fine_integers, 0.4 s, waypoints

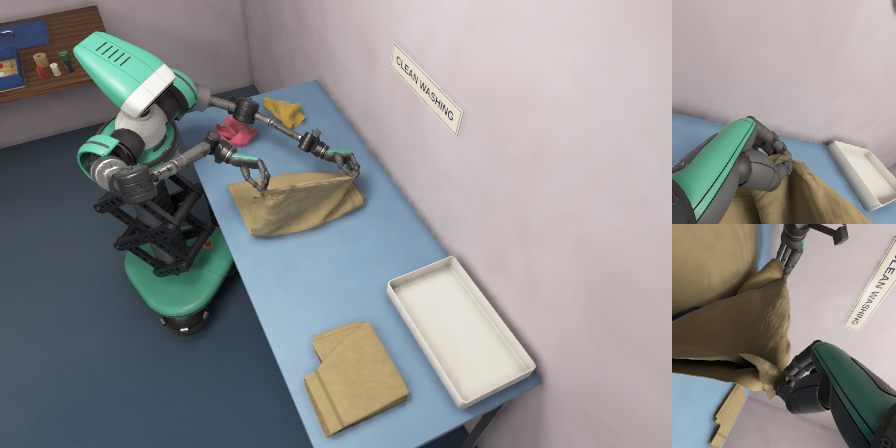R 542 -75 1054, 62 -63 -47, 71 70 0, 0, tips 20 49 121, 15 63 126, 4 55 124, -12 52 122, -27 55 110. L 786 204 940, 67 -68 -31, -71 -70 0, 0, tips 15 -45 122, 18 -61 126, 3 -57 125, -13 -52 122, -28 -54 110. Base. Camera 1150 -1123 2320, -19 60 -77, 94 33 2
54196,-7462,105408,8109,19329,-4902,0,2040,4885,12057,1539,6276,12621,435,5487,12383,-1223,5192,12161,-2732,5473,10959,78589,20395,94020,20621,-8593,14893,0,1451,-4508,12224,1801,-6050,12624,288,-5725,12530,-1256,-5168,12169,-2763,-5394,10957,0,0,0

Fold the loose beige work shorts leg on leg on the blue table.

52178,-5568,102745,8108,19326,-4899,0,1950,6979,10797,1945,3816,11675,442,4933,12115,-1224,5185,12162,-2725,5469,10959,77831,21215,93066,20643,-8556,14915,0,1941,-7277,10712,1946,-3883,11789,492,-4784,12106,-1255,-5152,12164,-2762,-5459,10952,1,2,0
